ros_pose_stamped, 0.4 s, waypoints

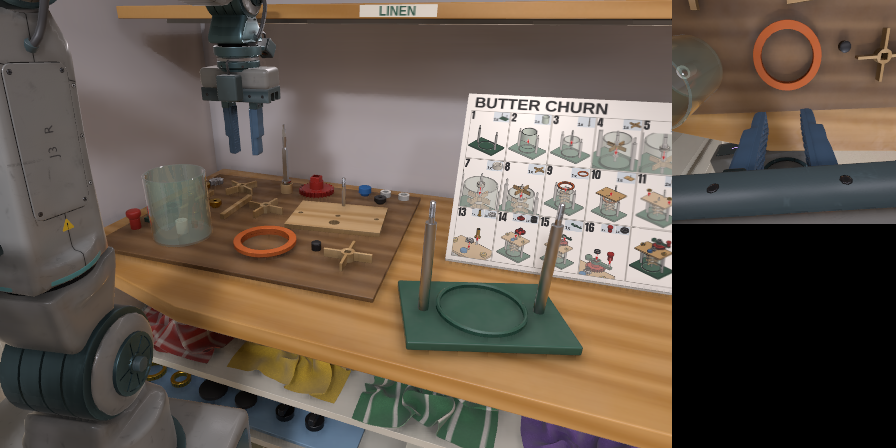R 417 -56 201, 0 0 -100, -9 -100 0, 29. Base. Camera -259 -333 390, 89 17 -42, 19 -98 0
pose: {position: {x: 0.4172, y: -0.0555, z: 0.2009}, orientation: {x: 0.999, y: -0.046, z: 0.000, w: 0.002}}
gripper: {position: 0.0285}
base: {forward: 0.0000, left: 0.0000, turn_left: 0.000}

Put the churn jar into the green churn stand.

pose: {position: {x: 0.4507, y: 0.0535, z: 0.1492}, orientation: {x: 0.998, y: -0.056, z: 0.000, w: 0.003}}
